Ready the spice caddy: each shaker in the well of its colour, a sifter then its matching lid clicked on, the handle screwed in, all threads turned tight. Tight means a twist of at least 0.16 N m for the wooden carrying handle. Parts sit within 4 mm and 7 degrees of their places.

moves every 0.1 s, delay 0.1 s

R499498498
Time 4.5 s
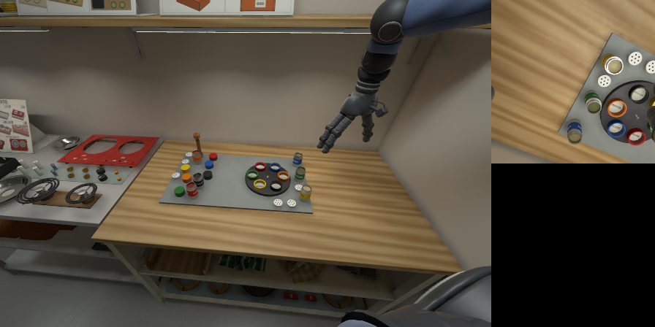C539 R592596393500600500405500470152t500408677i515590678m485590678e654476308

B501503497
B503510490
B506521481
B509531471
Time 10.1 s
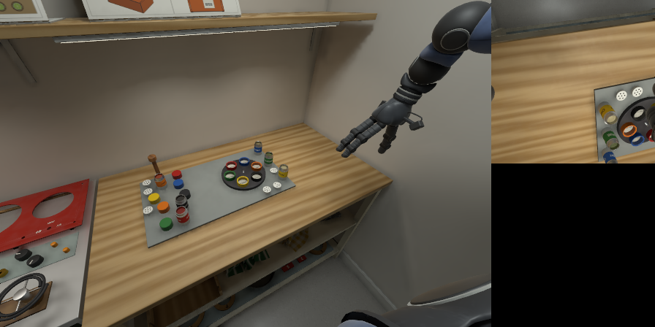C539 R605599384477597504407479471152t500408677i515590678m485590678e679499286

R498505495501499504500e511522494
R498504495501498504500e511521494
R496504494501498504500e510522495
R496504495501498504500e510522496
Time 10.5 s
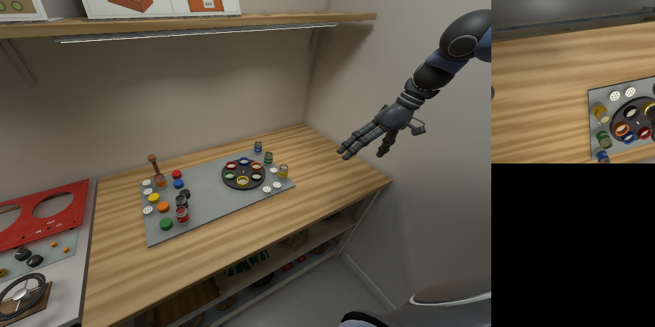C539 R604601382471596504409473468152t500408677i515590678m485590678e683507283

R494505495500498505500e509524498
R493505496500497505500e509523498
R492505496501497505500e508524498
R491505496501497505500e508523497
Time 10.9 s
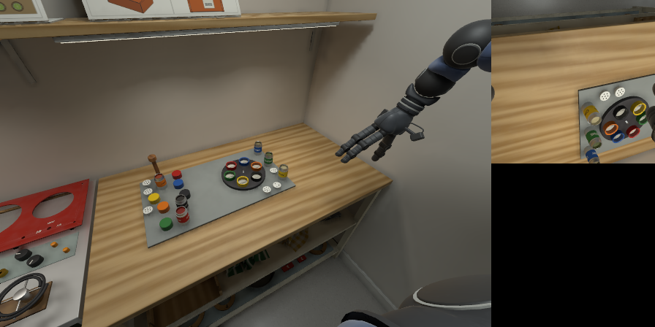C539 R601604381463593504413467465152t500408677i515590678m485590678e687517282

R489505496501497505500e506523500
R488505497501496505500e506524502
R487504498501496505500e506524502
R486504498501496505500e504524504
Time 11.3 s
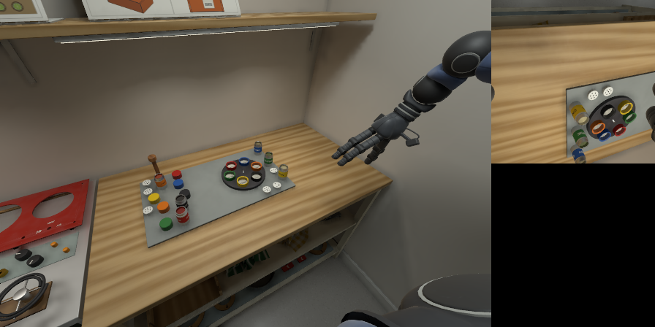C539 R597606380457590503417461460152t500408677i515590678m485590678e689527283

R485504498501496505500e504522503
R484503498501496504500e503521505
R482503498501495504500e503520506
R481502498502495505500e501521506
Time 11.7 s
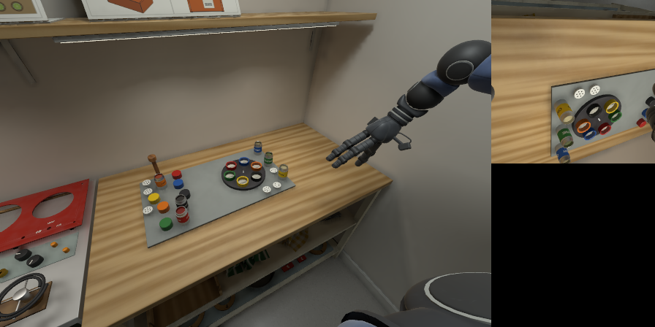C539 R590608380451587501422457454152t500408677i515590678m485590678e691536285

R480502499502494505500e501521508
R480501500502494505500e500519509
R478501499501494504500e499518512
R478500499502494504500e498517511
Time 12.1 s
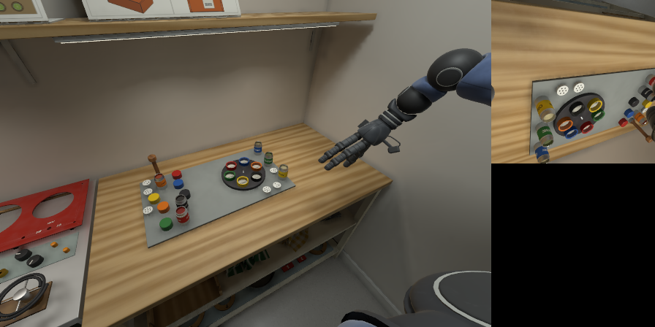C539 R582609380445584499429453447152t500408677i515590678m485590678e690545290

R476499499502493504500e497518514
R476498500502493504500e498516514
R475498499502493504500e496514515
R475497499502493504500e496513514
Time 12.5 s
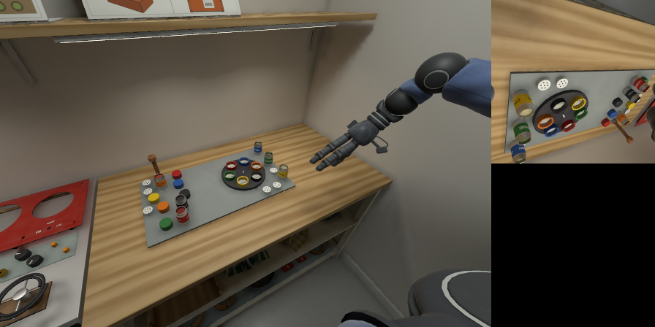C539 R572609380441581495438451439152t500408677i515590678m485590678e689552297

R475496499503493504500
R475497499503492503500
R474497500502492503500e493511518
R474497501502492503500e493508519
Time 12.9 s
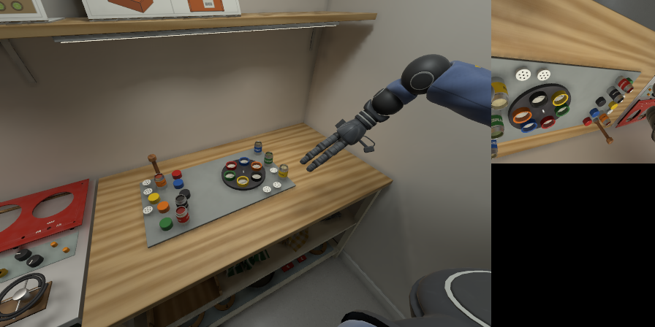C539 R561609380438578491448450430152t500408677i515590678m485590678e686559304

R473497501503492502500e491506521
R472498501503490502500e489508526
R472498502503490502500e488505525
R475500503503491501500e487505523
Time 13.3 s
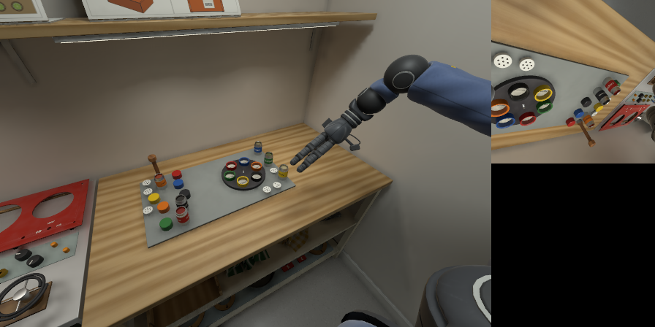C539 R552608381437577486458452423152t500408677i515590678m485590678e681561314

R476500503504491500500e487503525
R476500503504490500500e485503526
R476500504504490500500e485499526
R477500504504491499500e484498526
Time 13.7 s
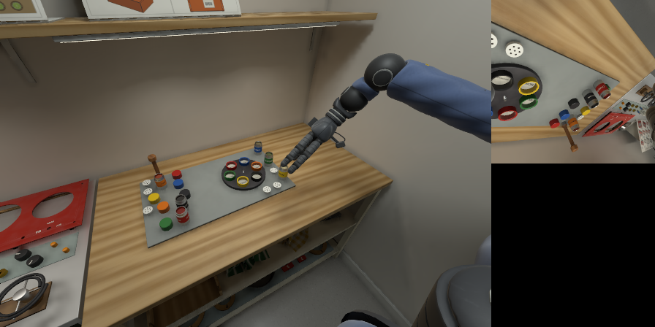C539 R542609383439577482470456415152t500408677i515590678m485590678e674562326

R477500504504491498500e483495527
R478500504504490498500e481493524
R479499504504490498500e482492525
R480498504504490498500e481489523
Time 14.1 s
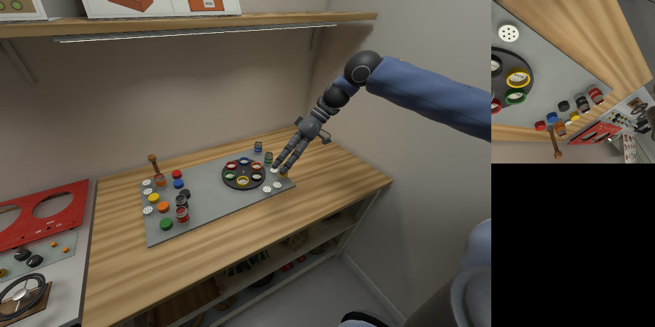C539 R534609385444580478481461410152t500408677i515590678m485590678e666559337

R480498504504491497500e481488524
R481497503505491497500e481487521
R483497503505491496500e480487521
R484496504505491496500e480484520
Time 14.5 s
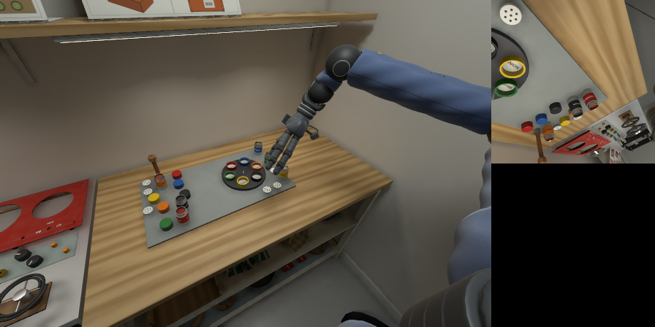C539 R526609387452584476493469405152t500408677i515590678m485590678e658553346

R484496504505491496500e479482519
R486495504505491496500e480481517
R488494504505492495500e480480516
R489494504504492495500e480478515
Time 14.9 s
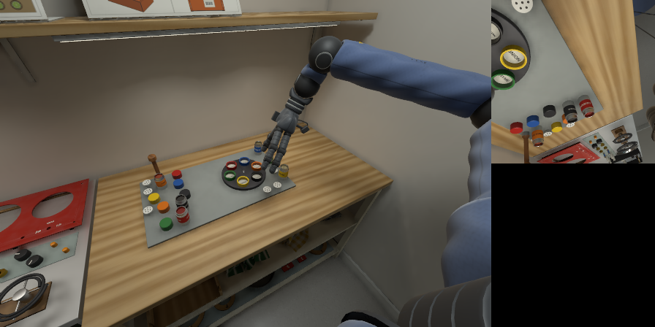C539 R521608389459588476503474403152t500408677i515590678m485590678e649545353

R490494504504492495500e479477514
R491494505505493495500e482477511
R493493505505494495500e483477509
R495493505504495495500e483478508
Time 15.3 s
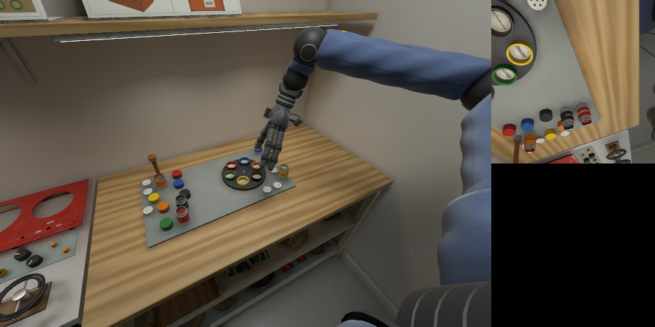C539 R518606392468592477512480403152t500408677i515590678m485590678e642535358

R497493506504496494500e484478507
R498494507504496494500e485478506
R499494507504497494500e487478504
R501495507504499494500e489479502
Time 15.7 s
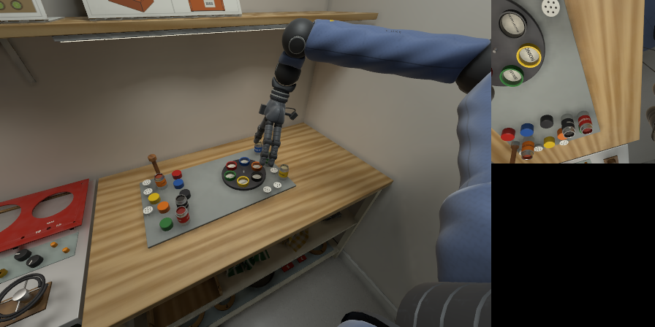C539 R518604395476595480515484403152t500408677i515590678m485590678e635525361

R503494507503501495500e490479500
R505494508503502495500e493479498
R507495508503502495500e493481498
R508496508503503495500e493483498
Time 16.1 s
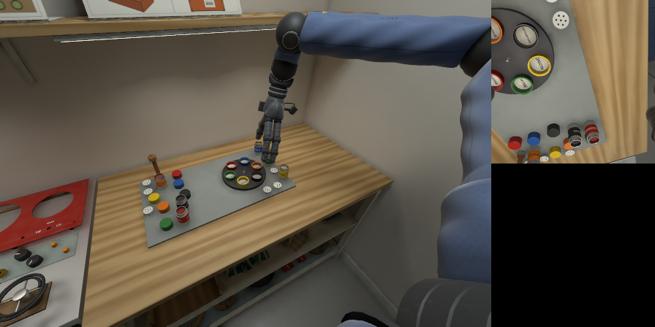C539 R521603399482597485512487402152t500408677i515590678m485590678e632516360

R508497508502504495500e494483497
R509497508502505495500e496483496
R510496508502505496500e497484495
R511496508503505496500e498485495
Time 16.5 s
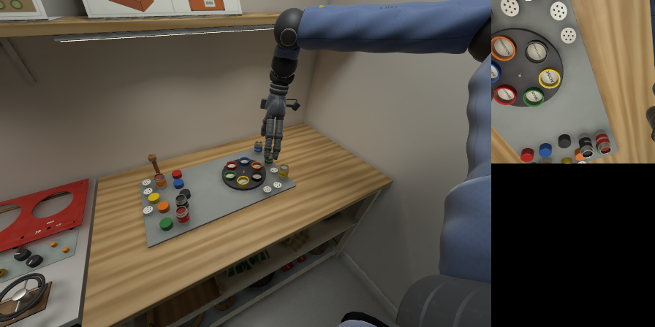C539 R525602403487598488505489401152t500408677i515590678m485590678e630509358

R511496507503505496500e498487495
R511496507502505496500e499487495
R511497507502505496500e498489496
R511496507502505497500e499488495
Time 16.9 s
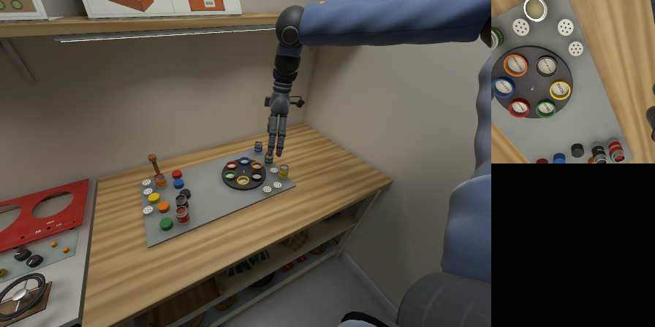C539 R530601407491599492497491400152t500408677i515590678m485590678e629503356

R511496506502505497500e499489495
R511495506502505497500e499490495
R510496505502504497500e499491496
R509495505502504497500e499492496
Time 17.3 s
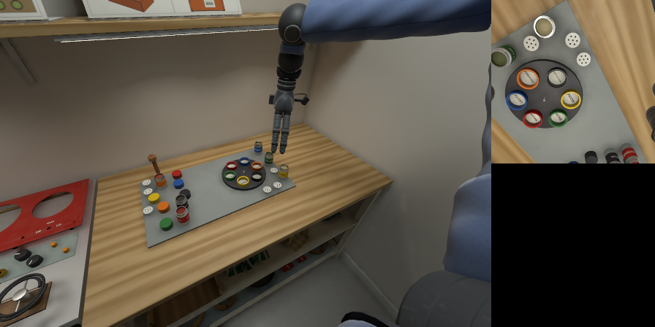C539 R535600411495600495489494401152t500408677i515590678m485590678e629498354

R509495504502504498500e499492496
R508496504502504498500e500493496
R508496503502503498500e500494497
R507496503502503498500e499495497
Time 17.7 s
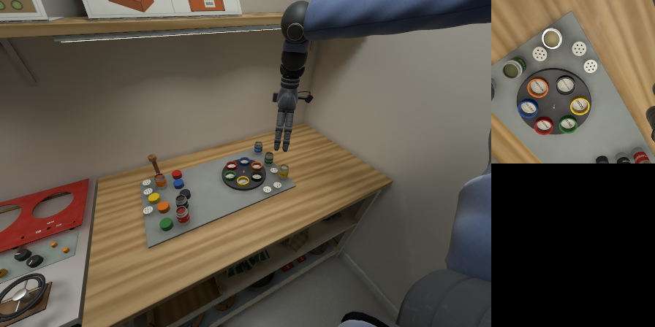C539 R539599413497600498484497401152t500408677i515590678m485590678e628494352

R507496502501503498500e499496498
R506496502501502498500e499496498
R505496502501502499500e500497498
R505497502501502499500e501498498
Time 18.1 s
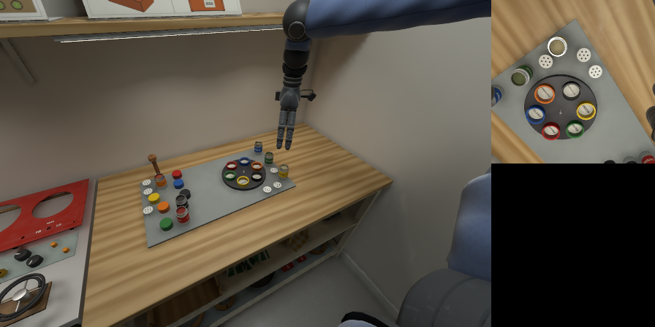C539 R542598414499600499481499402152t500408677i515590678m485590678e628492350

R504497501501502499500e501499499
R503497500e500499500
R502498500501501499500
hold
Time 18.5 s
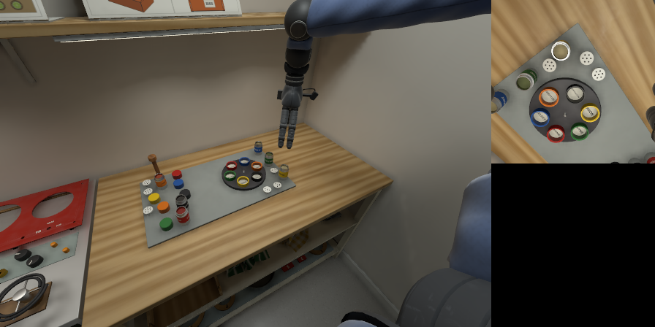C539 R543597415500600500479500402152t500408677i515590678m485590678e628491350

hold
R499498498
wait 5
R499497498
R499497497
hold
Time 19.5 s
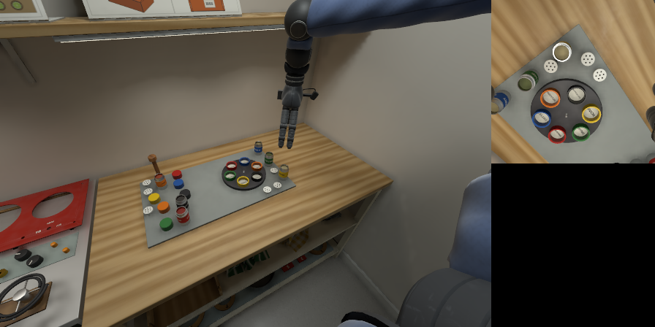C539 R544597415500600500479500402152t500408677i515590678m485590678e628491349

hold
hold
R499501499
R499507498e500510501
R499514498e500518500
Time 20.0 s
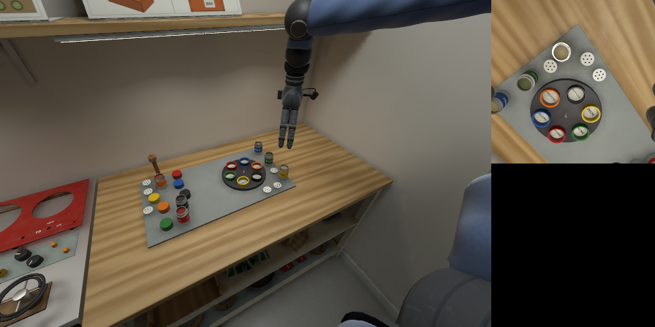C539 R543597415500600500479500402152t500408677i515590678m485590678e628491350

R499522498e500525501
R499526499e501528503
R499524499e501526503
R499520499e501523501
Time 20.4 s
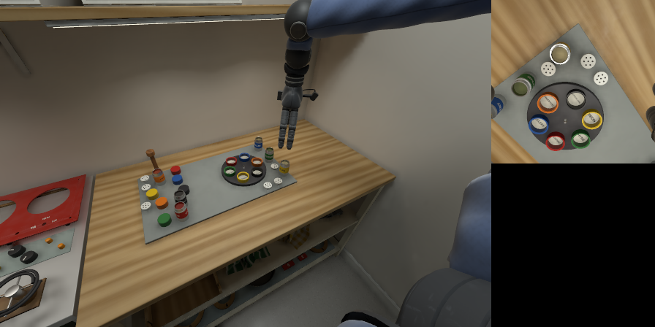C539 R543599415500600500479500402152t500408677i515590678m485590678e628491350

R499518498e500522501
R499518498e501523501
R499518498e501523501
R500518499e500523501
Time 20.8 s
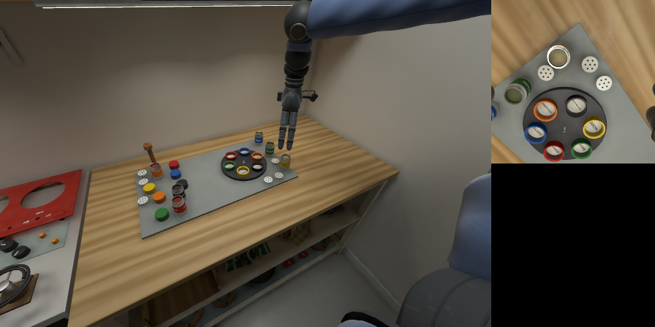C539 R543598415500600500479500402152t500408677i515590678m485590678e628492350

R500515499e500521500
R499508499e500515499
hold
R499498498
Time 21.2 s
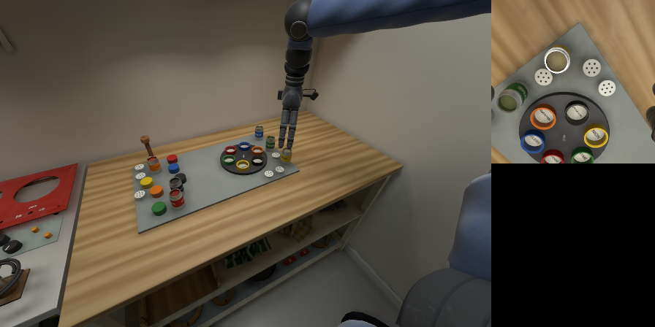C539 R543596415500600500479500402152t500408677i515590678m485590678e628490349

hold
hold
Rt500501500i500499500m500499500
R499498499t500509500i500491500m500491500
R499496499t500512500i500488500m500488500
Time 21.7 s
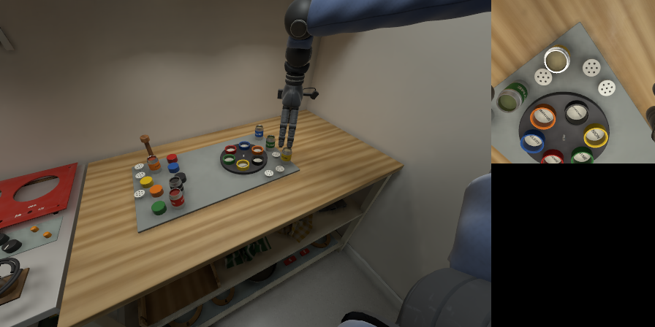C539 R544597415500600500479500402152t500409677i515589678m485589678e628490349

R500497499t500511500i500489500m500489500
R501499500t500509499i500490499m500490499
R501502501t500507500i500489500m500489500
R501503502t500506500i500489500m500489500
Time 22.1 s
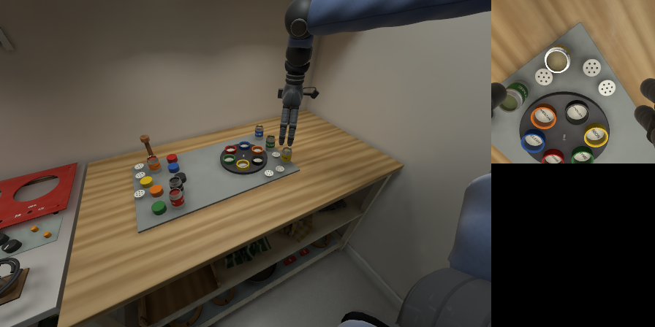C539 R544596415500600500479500402128t500423677i515574678m485574678e628490349

R502505502t500506500i500489500m500489500
R502506501t500507500i500489500m500489500
R502508501t500507500i500489500m500489500
R502508502t500508500i500489500m500489500
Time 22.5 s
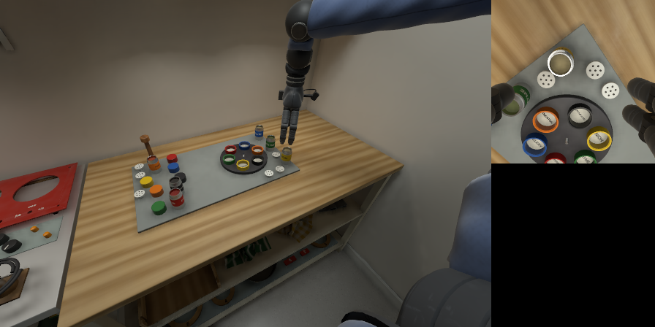C539 R545599417500600500479500402107t500431677i515561678m485561678e629492350

R502509502t500508500i500488500m500488500
R502509502t500509500i500489500m500489500
R502510503t500509500i500495500m500495500
R502510503500500500500t500509500i500496500m500496500
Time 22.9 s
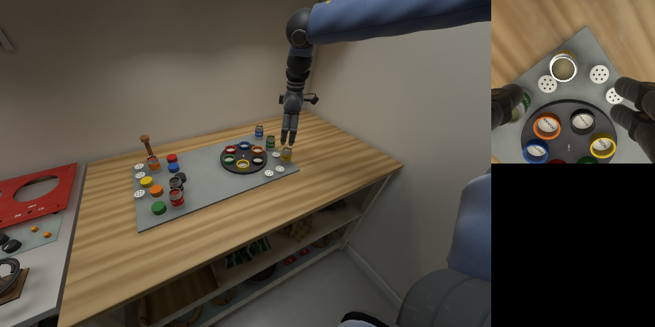C539 R546603418500600500479500402084t500441677i515548678m485548678e629494352

R502510502t500509500
R502509502t500504500i500499500m500499500e501505503
R502508502t500505499i500493499m500493499e500504502
R502508502t500503500i500499500m500499500
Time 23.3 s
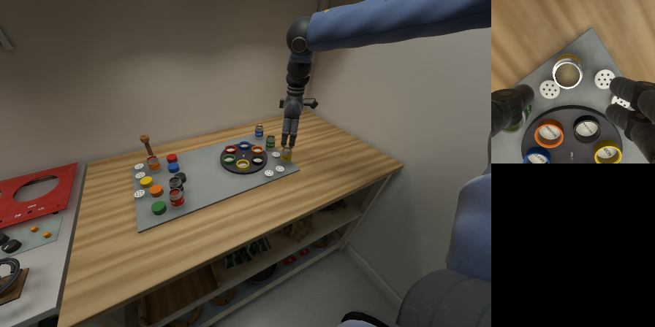C539 R547608420500600500479500402074t500449677i515546678m485546678e629496353

R502507501t500507499i500495499m500495499
R501506501t500503500i500502500m500502500
R501506501t500501500
R501506501
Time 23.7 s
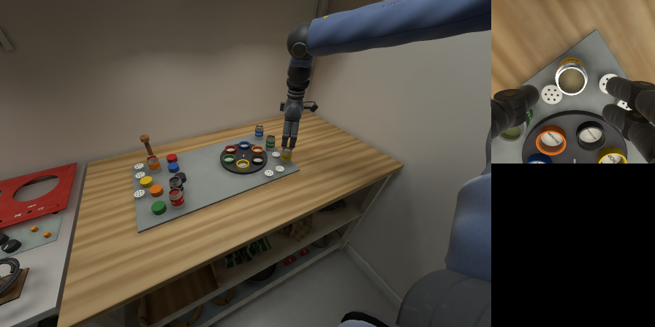C539 R548612421500600500479500402065t500455676i515542678m485542678e629498354

R501505500
R500504500
R500504500
R499503499
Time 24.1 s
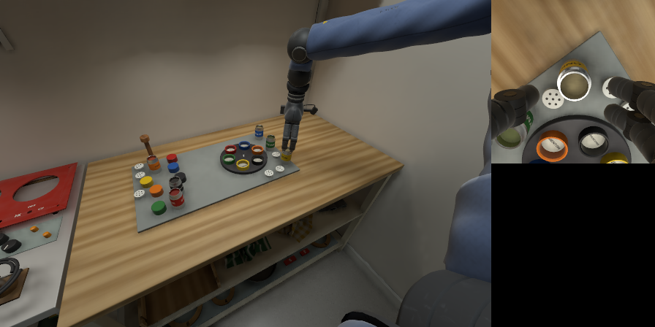C539 R549614422500600500479500402067t500454677i515544678m485544678e629499354

R499503499
R499502499
R500501499
R500500498
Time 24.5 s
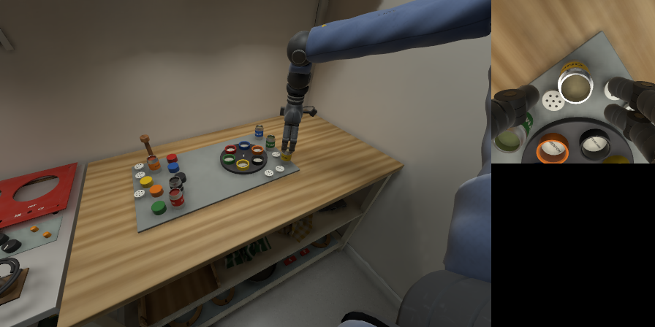C539 R549616422500600500479500402067t500454677i515544678m485544678e629500355

hold
R499499499
hold
hold
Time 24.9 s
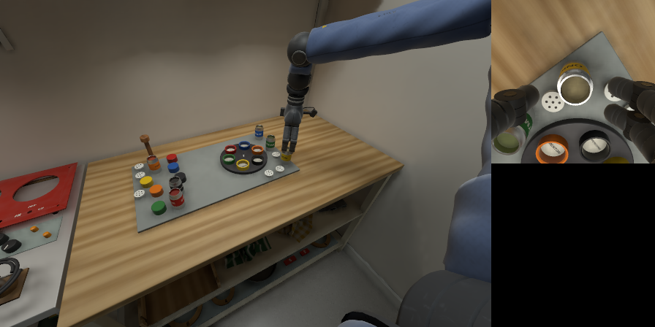C539 R549616422500600500479500402067t500454677i515544678m485544678e629500355

R500507498t500504500i500496500m500496500
R500515498t500512500i500488500m500488500
R500520499t500512500
R499519499t500512500i500488500m500488500
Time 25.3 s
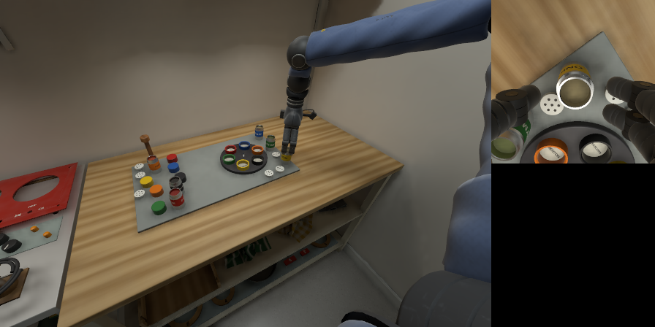C539 R549621422500600500479500402055t500461677i515538678m485538678e629503356

R499515498t500501500i500499500m500499500e505519506
R499508499t500507498i500495499m500495499e507519505
R500503499t500504500i500497500m500497500
R500500499i500496500m500496500
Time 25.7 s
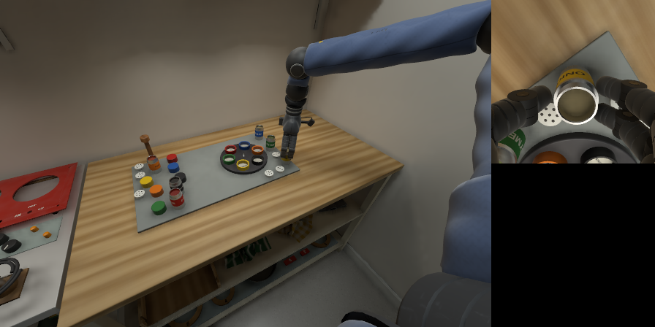C539 R549627422500600500479500402040t500469676i515531678m485531678e631509358

Rt500500501i500500501m500500501
Rt500509497i500493498m500492498
Rt500519493i500486496m500485496
Rt500524491i500481494m500481494
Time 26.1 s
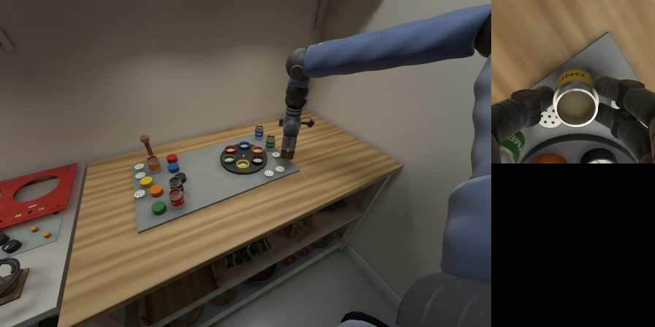C539 R549627422500600500479500402035t500471676i515529678m485529678e631509358

Rt500522491
Rt500523491i500481494m500480494
R499496498
R499488498
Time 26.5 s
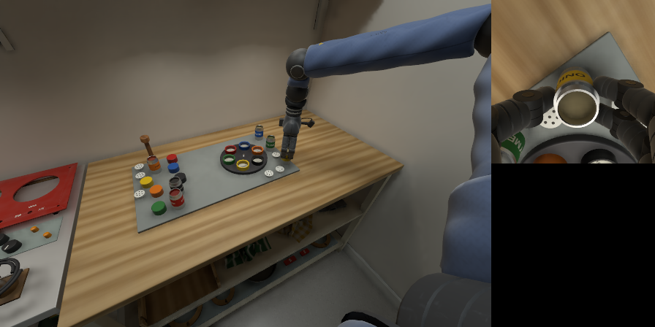C539 R549627422500600500479500402033t500473676i515528677m485529678e631509358

R497478498
R487469496
R475465493
R462474490e476485508
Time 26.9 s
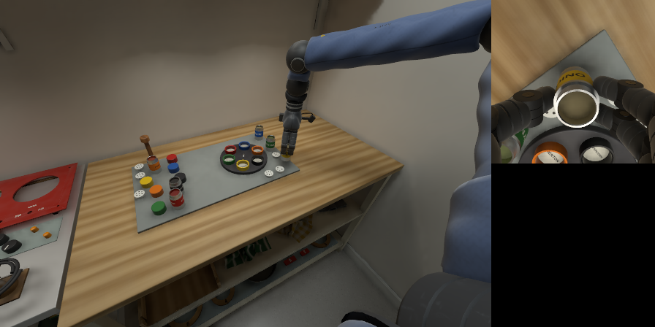C539 R546618421500600500479500402033t500473676i515528677m485529678e628504357

R452486487e469488513
R447495485e466492516
R447498485e466496516
R447498485e465497516
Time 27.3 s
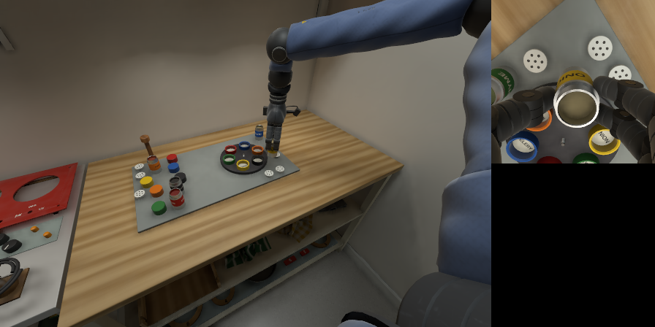C539 R527613416501600500479500402033t500473676i515528677m485529678e615499363

R448498485e465498515
R454499486e468498513
R461502488e473502512
R473504492e482505509
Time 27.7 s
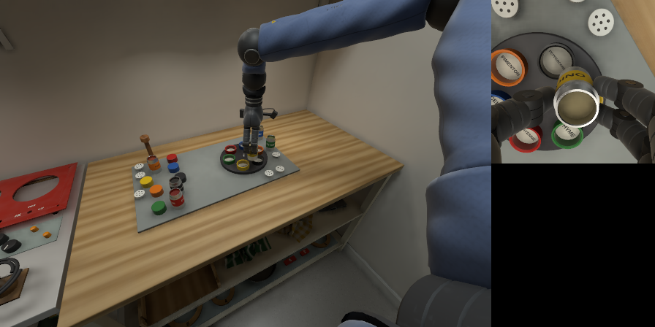C539 R507614410501600500479500402033t500473676i515528677m485529678e600497368

R484506495e490506507
R494505497e497505504
R498501498500500501500
hold
